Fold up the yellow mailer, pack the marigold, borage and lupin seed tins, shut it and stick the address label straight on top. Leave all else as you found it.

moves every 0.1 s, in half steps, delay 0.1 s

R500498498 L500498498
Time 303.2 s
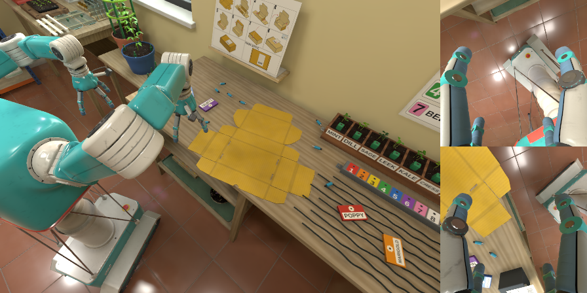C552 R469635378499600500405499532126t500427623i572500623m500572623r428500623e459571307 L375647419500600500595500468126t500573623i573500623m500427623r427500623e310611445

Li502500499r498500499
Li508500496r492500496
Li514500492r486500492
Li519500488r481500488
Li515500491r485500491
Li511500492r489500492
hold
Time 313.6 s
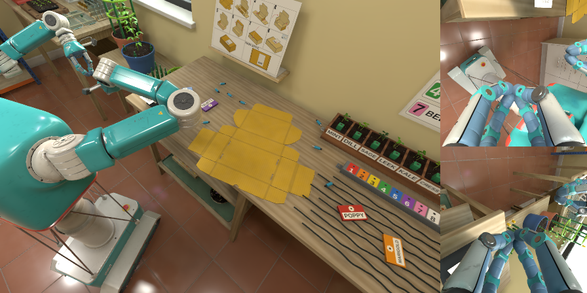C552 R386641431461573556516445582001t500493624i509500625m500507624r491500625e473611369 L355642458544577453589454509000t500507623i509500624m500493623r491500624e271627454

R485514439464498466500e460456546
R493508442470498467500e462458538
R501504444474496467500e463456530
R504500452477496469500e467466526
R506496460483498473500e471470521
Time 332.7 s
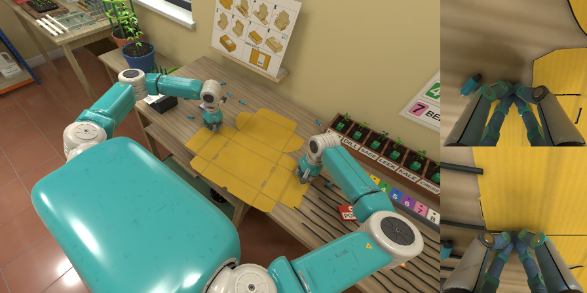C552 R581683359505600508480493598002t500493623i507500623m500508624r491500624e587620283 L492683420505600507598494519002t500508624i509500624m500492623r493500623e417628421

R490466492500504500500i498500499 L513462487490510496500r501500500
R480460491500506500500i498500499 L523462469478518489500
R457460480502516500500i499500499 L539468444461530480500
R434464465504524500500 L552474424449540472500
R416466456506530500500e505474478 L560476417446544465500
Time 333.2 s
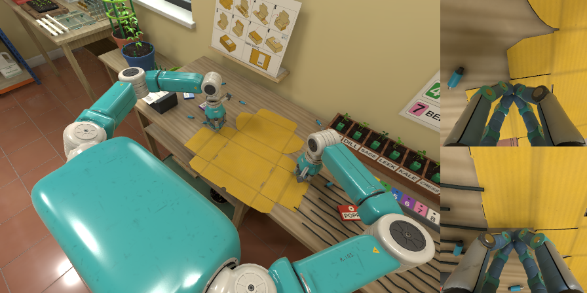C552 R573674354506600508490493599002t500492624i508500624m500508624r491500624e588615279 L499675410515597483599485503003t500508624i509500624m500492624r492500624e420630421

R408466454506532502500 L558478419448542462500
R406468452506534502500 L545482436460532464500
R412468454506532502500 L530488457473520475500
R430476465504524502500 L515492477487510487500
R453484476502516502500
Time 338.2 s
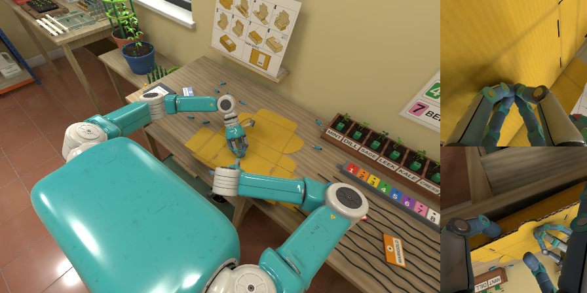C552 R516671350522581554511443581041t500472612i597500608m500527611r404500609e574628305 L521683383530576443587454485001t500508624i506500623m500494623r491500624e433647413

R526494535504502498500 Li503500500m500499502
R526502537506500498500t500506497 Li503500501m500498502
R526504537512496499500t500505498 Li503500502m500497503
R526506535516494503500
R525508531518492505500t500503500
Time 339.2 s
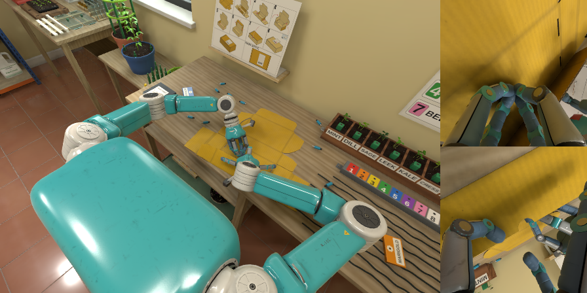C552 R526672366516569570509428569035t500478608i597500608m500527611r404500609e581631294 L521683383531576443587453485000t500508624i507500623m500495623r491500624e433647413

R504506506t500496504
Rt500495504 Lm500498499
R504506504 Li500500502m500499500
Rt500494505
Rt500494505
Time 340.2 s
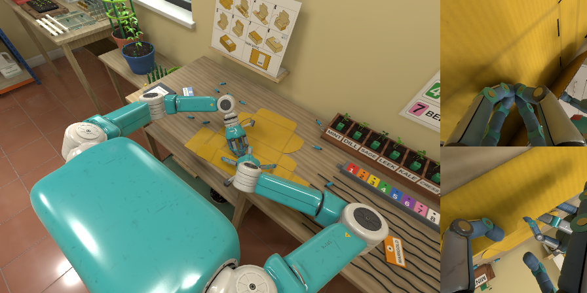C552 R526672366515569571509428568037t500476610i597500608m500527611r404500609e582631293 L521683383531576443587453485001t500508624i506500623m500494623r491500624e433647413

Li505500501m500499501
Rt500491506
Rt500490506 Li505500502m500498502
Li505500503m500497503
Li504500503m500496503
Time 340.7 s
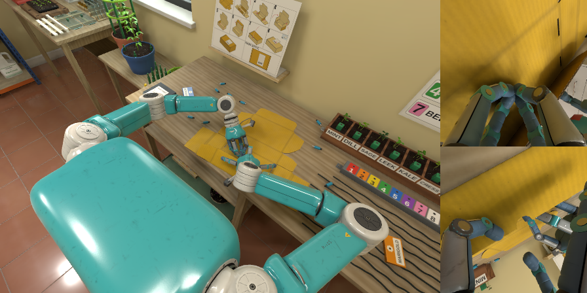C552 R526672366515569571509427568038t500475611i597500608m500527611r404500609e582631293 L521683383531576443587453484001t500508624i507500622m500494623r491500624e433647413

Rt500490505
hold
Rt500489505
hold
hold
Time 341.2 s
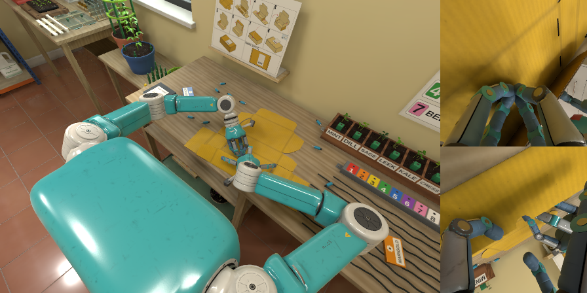C552 R526671366515569571509427568039t500474611i597500608m500527611r404500609e582631293 L521683383531576443587453485001t500508624i507500623m500494623r491500624e433647413

hold
Rt500489506
hold
hold
hold
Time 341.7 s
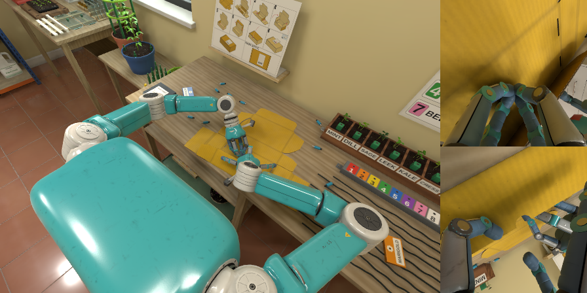C552 R526671366515569571509427568039t500474611i597500608m500527611r404500609e582631293 L521683383531576443587453485001t500508624i507500623m500494623r491500624e433647413

hold
hold
Rt500489506
hold
hold
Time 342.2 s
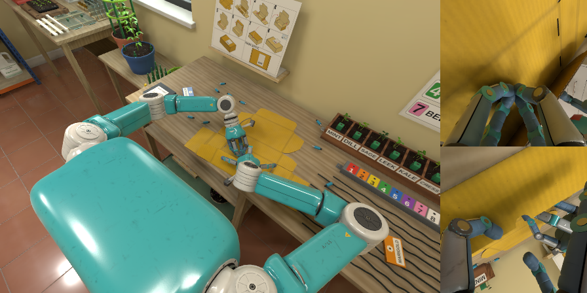C552 R526671366515569571509427568039t500474611i597500608m500527611r404500609e582631293 L521683383531576443587453485001t500508624i507500623m500494623r491500624e433647413

hold
Rt500488505
hold
hold
hold
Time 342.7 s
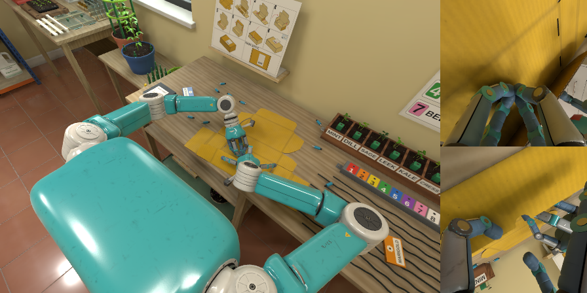C552 R526671366515569571509427568039t500474611i597500608m500527611r404500609e582631293 L521683383531576443587453485001t500508624i507500623m500494623r491500624e433647413

hold
hold
hold
Rt500489505
hold
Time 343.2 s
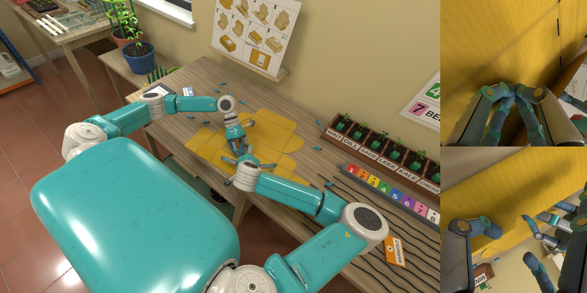C552 R526671366515569571509427568040t500473611i597500608m500527611r404500609e582631293 L521683383531576443587453485001t500508624i507500623m500494623r491500624e433647413

hold
R502512498498502500500
R496504492490504500500
R489494483482506497500
R481488475478506497500t500493503e487472531
R475482469478508499500t500498501e480470535
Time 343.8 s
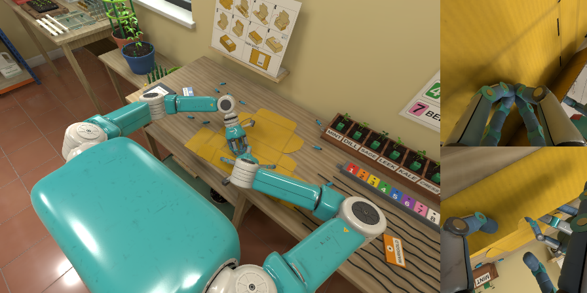C552 R525670364518574564510434574048t500465615i597500608m500527611r404500609e580629296 L521683383531576443587453485001t500508624i507500623m500494623r491500624e433647413

R477470471476508501500t500502500
R483460477474508503500t500505499
R489458485476508503500t500506498
R494460494480508503500t500506497
R498476498t500505497
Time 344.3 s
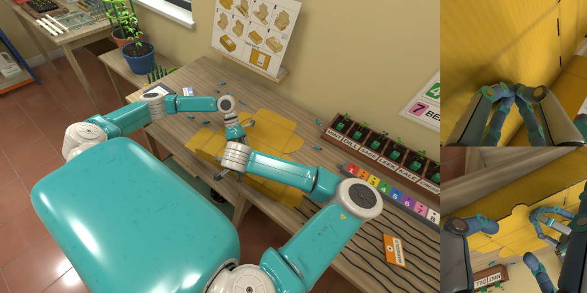C552 R520661357522588543517453587043t500469614i597500608m500527611r404500609e575618305 L521683383531576443587453485001t500508624i507500623m500494623r491500624e433647413

Rt500504497
hold
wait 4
R500500500
hold
hold
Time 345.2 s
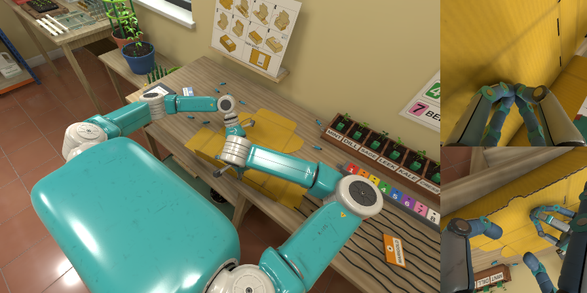C552 R520660357522588542518454587040t500473611i597500608m500527611r404500609e575618305 L521683383531576443587454485001t500508624i507500623m500494623r491500624e433647413

hold
R518492495494496504500 L496508498
R541484488485494511500 L496496498
R569476477479490519500 L496468500i499500500m500499499
R588468468473484523500 L496438504
R598464465471482527500 L496412510m500502498
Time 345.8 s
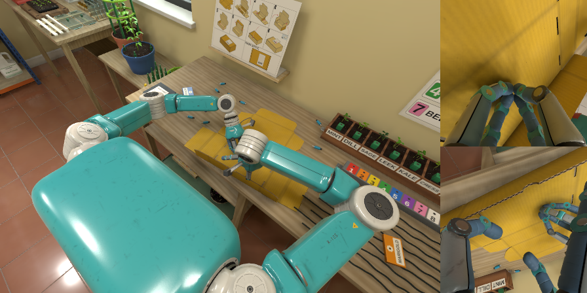C552 R531657353510594532516467593040t500473611i597500608m500527611r404500609e584616290 L521678383530577443588455485003t500508624i509500624m500492624r491500624e433643414

R600464467471480529500 L495404520504500500500i498500499
R595474486477474523500 L500422542516506499500
R588486510485466515500 L507448566530514497500
R578502542498456504500 L514470585540520498500
R571512569506448496500 L517482597546526500500
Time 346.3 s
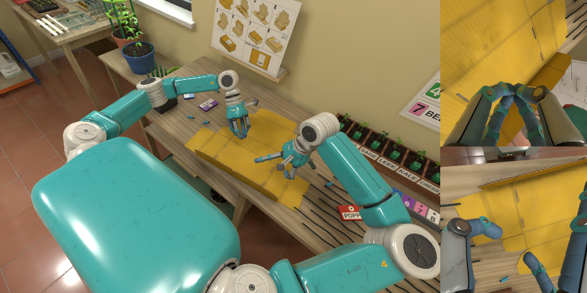C552 R554650349487598512500488599040t500473611i597500608m500527611r404500609e589616279 L521660393528583451586456475003t500508624i508500624m500492623r491500624e436631416

R568516581510444492500 L517488601548528502500
R566516583512444491500 L515490597546528504500
R566518583515442489500 L513490575536522504500
R562516579512446491500 L510494551524514503500
R549512562510458492500 L503496526512508503500
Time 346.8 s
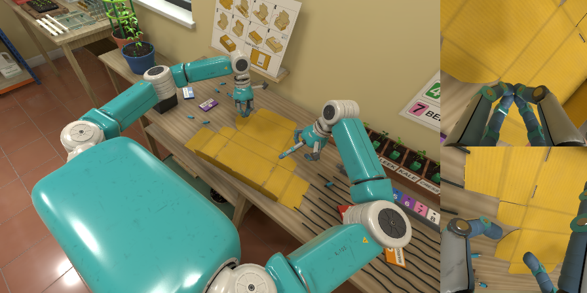C552 R573655371485598513451481585040t500473611i597500608m500527611r404500609e583619293 L525657419517597482577475441003t500508624i508500624m500492623r491500624e447618411

R532508542508470492500
R515502519504484494500 L500498496
hold
hold
R498498500
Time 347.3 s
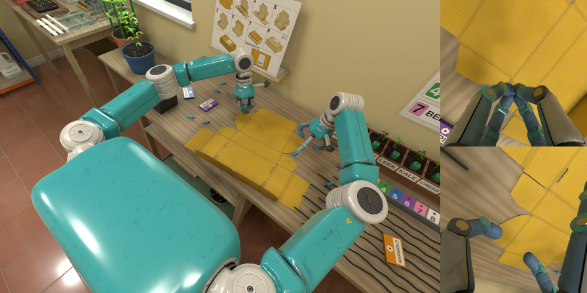C552 R581657381485598515431479570040t500473611i597500608m500527611r404500609e577618303 L526657422516598486575479437003t500508624i508500624m500492623r491500624e449616410

B501500501
B509500509
B521500521
L500502506 B527501529
R500500504 B523502526
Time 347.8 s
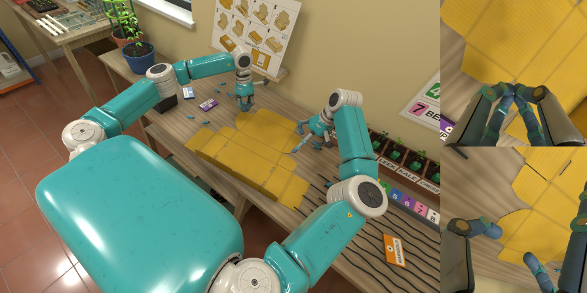C552 R581656387485598515430479568040t500473611i597500608m500527611r404500609e579619309 L525657427516598487577479439003t500508624i508500624m500492623r491500624e449616413

B512503508
R498492492 L498492490
hold
R498498500
hold
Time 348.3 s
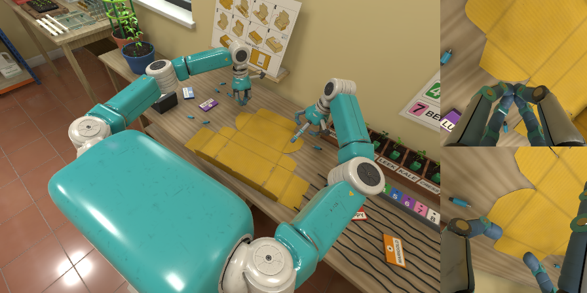C552 R581656398484598514427479565040t500473611i597500608m500527611r404500609e583618320 L523657435517598487579479443003t500508624i508500624m500492623r491500624e447616418

hold
hold
L498496498
hold
hold
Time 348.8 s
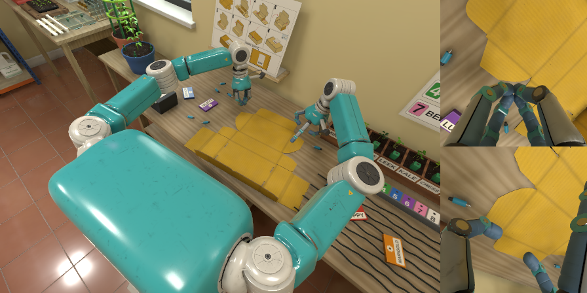C552 R581657398484598514427479565040t500473611i597500608m500527611r404500609e583619319 L523657435517598487579479443003t500508624i508500624m500492623r491500624e447616418

R482500507 L498512502t500504497i526500506m500493496r474500506 B500500500
R463504520 L498530508502500502500t500514491i573500496m500482488r427500495
R440508535502500502500 L497554516504498504500t500516489i582500485r421500488
R424514546 L497570520506498504500t500515491
R416518550504500502500 L497576518504500504500r468500482
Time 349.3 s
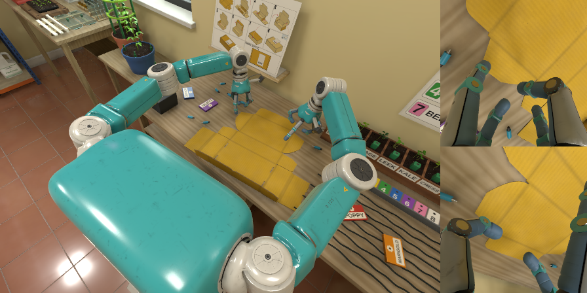C552 R574658402484598514427478565040t500473611i597500608m500527611r404500609e579619323 L523664437515598489580481443024t500518617i564500628m500481614r437500628e448619417

R418522548 L495574512i513500491
R442540531 L498562504502500502500t500501500i506500495
R465562518502498500500 L498552500t500500499i504500497r495500495
R488576505 L500538500t500500499r497500497
R496578500 L500524498i502500498r497500497
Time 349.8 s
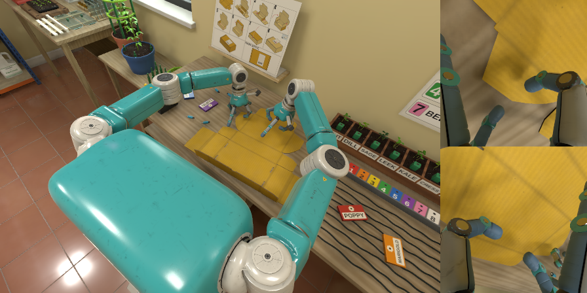C552 R556669413482597516427476564040t500473611i597500608m500527611r404500609e569625332 L522683440512599491580485443039t500526612i595500610m500474612r407500611e450628416

R498562498e498526498 L500512498i501500499r498500498
R498542498500500500500e498516500 L500510496r498500498
R502526498 Li502500498r499500500
R500516500 Li502500498m500498503
R500510500
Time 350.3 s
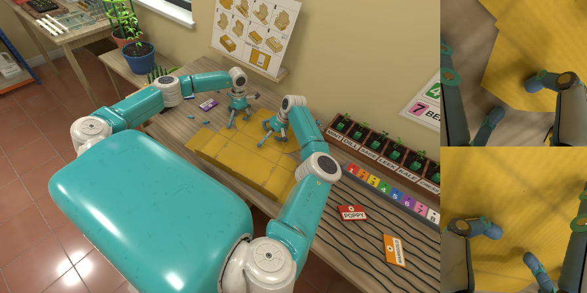C552 R556684413482597516427476564039t500474610i597500608m500527611r404500609e568632332 L522686440512599491580485443038t500526611i595500610m500475609r407500611e450630415

R500510500 Lr497500497
Rt500499502 Lm500497504r495500495
Lm500496504
Lr498500498
L502504496500500500500m500496505r500500501
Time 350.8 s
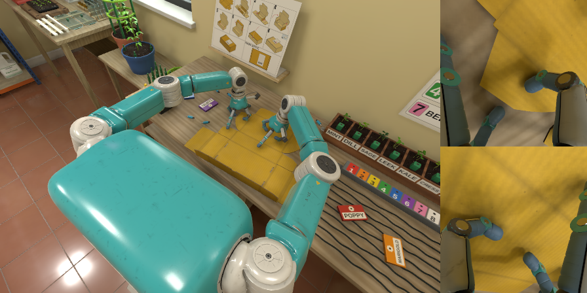C552 R556684413483597516427477564039t500474610i597500608m500527611r404500609e568632332 L522686440512599492580485442038t500526611i595500610m500475609r403500607e450630415

L504502494502498502500m500495505
R500510500t500498503 L508502490502498504500
L513502489500500504500m500496504r501500501
L512502491498500498500
L510502490494500492500m500499503
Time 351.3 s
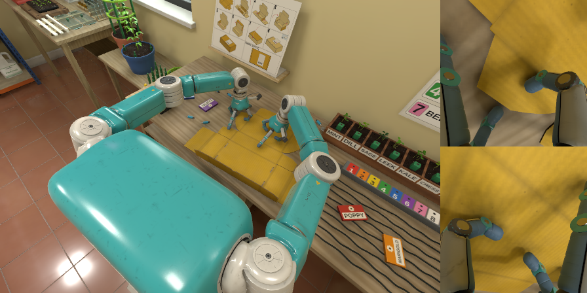C552 R556684412484597516427477564038t500474610i597500608m500527611r404500609e568632332 L524686439509599494581489443042t500526611i595500610m500471612r403500608e453629414

Rt500497503 L506500494487500483500
L506500494481500475500m500500502
L504498496477500473500m500502501
Rt500496503 L504498496477502471500
L506500494477502471500m500504500
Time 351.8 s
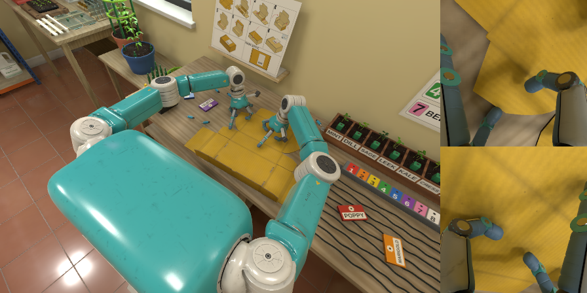C552 R556684413483597516427477564039t500474611i597500608m500527611r404500609e568632332 L525684438524595483578470445044t500526611i595500610m500469613r403500608e447632417

L506500494479500471500m500505500
L510498492483500477500m500507500
L510498490489502485500m500509499
L513494489492502490500m500510498
L515488487494502494500m500512497
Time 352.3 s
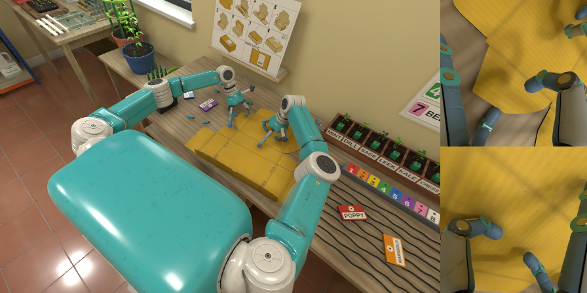C552 R556684413483597516427477564039t500474611i597500608m500527611r404500609e568632332 L525682438542586471571449451047t500526611i595500610m500466614r403500608e440636420

L517480485m500514496
Rt500497504 L519472485498502498500m500516495
L521472483m500517494
Rt500498504 L523474479m500518493
L525478477m500517493
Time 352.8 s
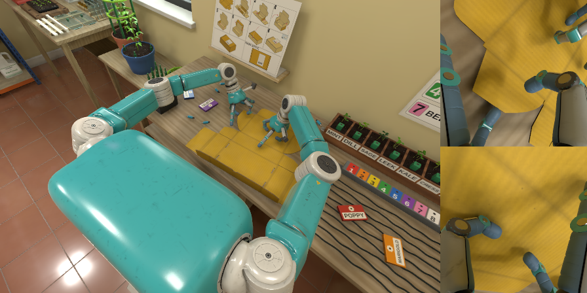C552 R557684412484597516427478564041t500472611i597500608m500527611r404500609e568632332 L527677437542586470570448451045t500526611i595500610m500468613r403500608e441634419

Rt500499504 L527482475m500515495
L527490477
Rt500499503 L525494479m500502503
Rt500499503 L523498481498500498500m500498505
L521500483498500498500m500494507
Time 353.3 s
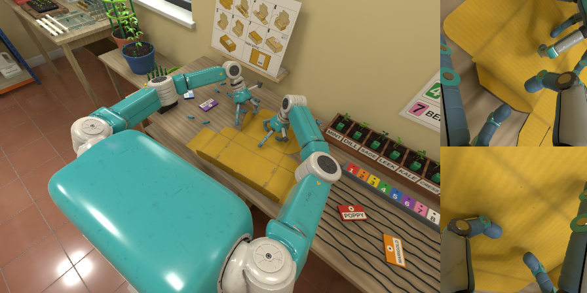C552 R557683412484597516427477564040t500473611i597500608m500527611r404500609e568632332 L533673433543585470569447451027t500526611i595500609m500486604r403500608e445632418

Rt500500503 L519502485494500494500m500490508
L521504483492500492500m500486509
L523504485491500488500m500487507
L523502485489500483500m500490504
L521506487487500483500m500493502
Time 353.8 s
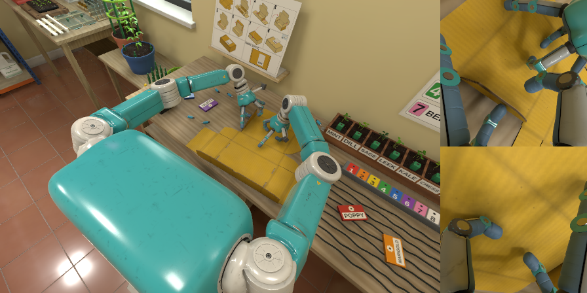C552 R557684412484597516427477564039t500473611i597500608m500527611r404500609e568632332 L538673429549580466566441454037t500526611i595500609m500476612r403500608e448634416

L519510487489500485500m500495501
L519514489491500488500
L514516491494500492500
L510512494496500496500m500499500
L502502498500500500500
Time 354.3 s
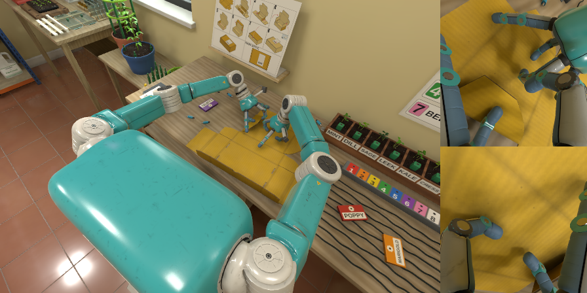C552 R557684412484597516427477564039t500474611i597500608m500527611r404500609e568632332 L544676426558570459558429460043t500526611i595500609m500470613r403500608e449639414

L492490504506500506500m500500499
L481482511511500515500m500501500
L473480519515500521500m500501500
R492510502 L469486521517500525500
R492500502 L469488523519502527500m500501500
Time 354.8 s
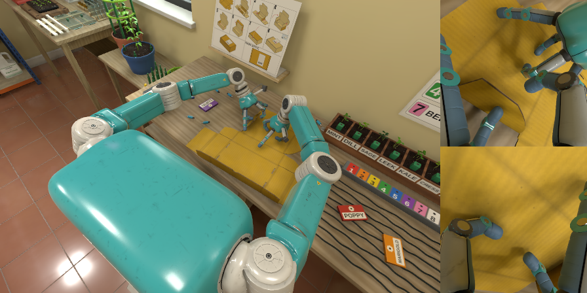C552 R557684412484597516427477564039t500474611i597500608m500527611r404500609e568632332 L540674428551578464564438455042t500526611i595500609m500471612r403500608e448635415

R494488502t500498503 L471484521519502527500m500502500
R496474500 L477464513521500527500
R498462498t500499500 L486444507521500527500
R498462498t500501498 L492444504517500523500m500501499
R500470498t500501497 L494458500511500517500
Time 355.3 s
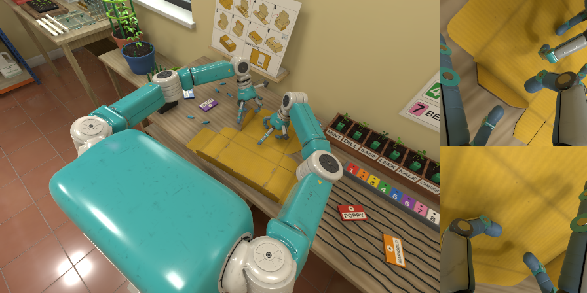C552 R556679413482597516427476564041t500472614i597500608m500527611r404500609e569630332 L533667433529594480576465446040t500526611i595500609m500473612r403500608e452623415

R500482500 L496478500506500508500
hold
hold
hold
L498496498
hold
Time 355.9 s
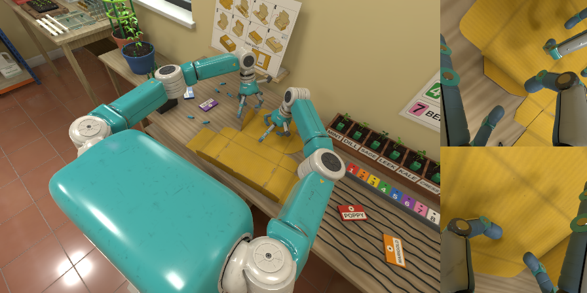C552 R556675413482597516427476564040t500473611i597500608m500527611r404500609e569628332 L532662433521596485579474444039t500526611i595500609m500474611r403500608e455618413

R498496498
hold
hold
hold
R515498489 L513502485502500502500
R535498480498500498500 L527508469
